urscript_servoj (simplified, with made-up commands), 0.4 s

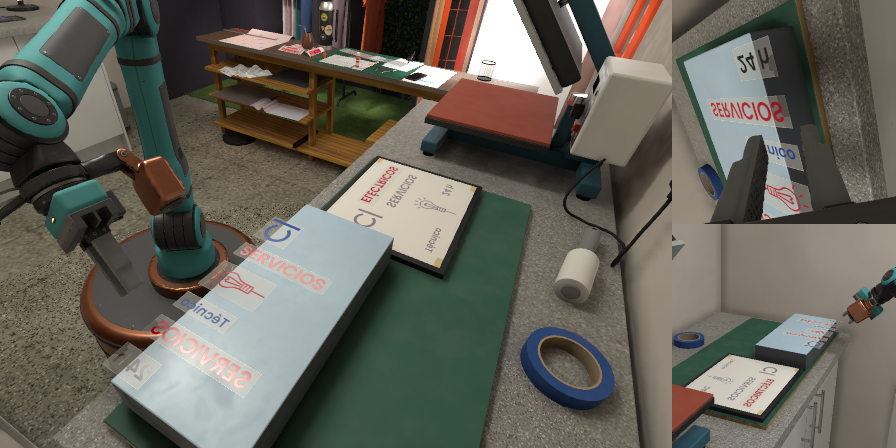R joints 71 -11 110 38 51 -154, 360 -529 117, 62 -33 -71, -66 26 -70, 26. Camera 651 -794 474, -9 77 -63, 99 16 5
servoj([1.2340, -0.1882, 1.9238, 0.6640, 0.8963, -2.6919])
rq_move(196)

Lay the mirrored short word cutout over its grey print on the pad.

servoj([1.2401, -0.1704, 1.9359, 0.7179, 0.8736, -2.7558])
